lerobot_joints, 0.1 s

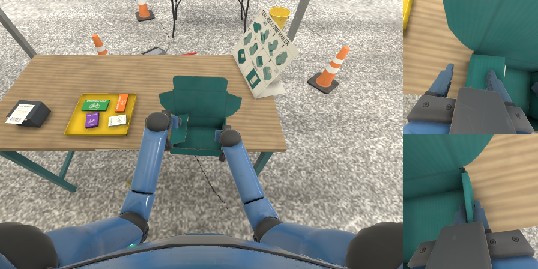R joints -17 6 91 -13 -62 22, 596 -106 835, 61 -2 -79, -5 -100 -2, 17. L joints -11 9 103 -5 -74 7, 610 134 915, 61 -3 -79, -5 -100 0, 70. Torso joints 697. Base. Head 0 57. Camera 98 0 1609, 54 0 -84, 0 -100 0
{"right_j1.pos": -16.7, "right_j2.pos": 6.4, "right_j3.pos": 91.3, "right_j4.pos": -12.7, "right_j5.pos": -62.0, "right_j6.pos": 22.2, "right_grip.pos": 18, "left_j1.pos": -10.6, "left_j2.pos": 8.8, "left_j3.pos": 102.9, "left_j4.pos": -4.7, "left_j5.pos": -74.1, "left_j6.pos": 7.4, "left_grip.pos": 74, "t1.pos": 696.6, "forward.pos": 0.0, "left.pos": 0.0, "turn_left.pos": 0.0, "pan.pos": -0.1, "tilt.pos": 57.4}

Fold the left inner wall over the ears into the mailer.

{"right_j1.pos": -16.9, "right_j2.pos": 6.6, "right_j3.pos": 90.5, "right_j4.pos": -13.5, "right_j5.pos": -61.6, "right_j6.pos": 22.3, "right_grip.pos": 0, "left_j1.pos": -11.8, "left_j2.pos": 8.0, "left_j3.pos": 97.7, "left_j4.pos": -5.5, "left_j5.pos": -68.3, "left_j6.pos": 8.8, "left_grip.pos": 75, "t1.pos": 696.3, "forward.pos": 0.1, "left.pos": 0.0, "turn_left.pos": 0.0, "pan.pos": -0.1, "tilt.pos": 57.4}
